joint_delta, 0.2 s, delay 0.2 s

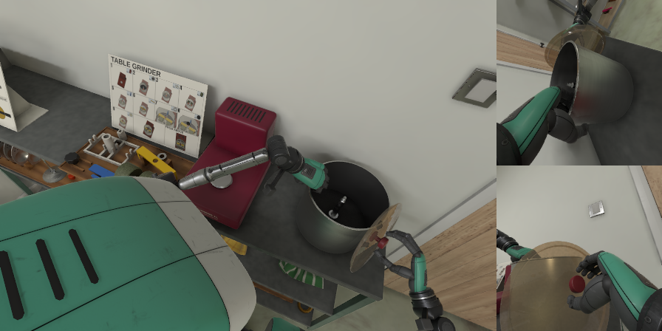R joints 15 27 32 70 123 -78 -51, 505 -408 129, 42 87 -25, 66 -11 74, 50, tips 15 14 124, 21 80 125, 4 80 125, -12 80 122, -28 82 109. L joints 67 1 -51 79 50 -70 -44, 574 -143 161, 47 -1 -88, 1 100 -1, 25, tips 15 -27 124, 21 -67 125, 4 -67 125, -12 -68 122, -27 -70 109. Torso joints 236. Base. Camera 46 -125 833, 59 21 -78, 43 -90 8

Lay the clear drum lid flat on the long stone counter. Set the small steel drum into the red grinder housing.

R500500500500500500500478t500512500i500487500m500487500r500487500l500487500 L500501500501500500500490t500495500i500505500m500505500r500505500l500505500 B500500500
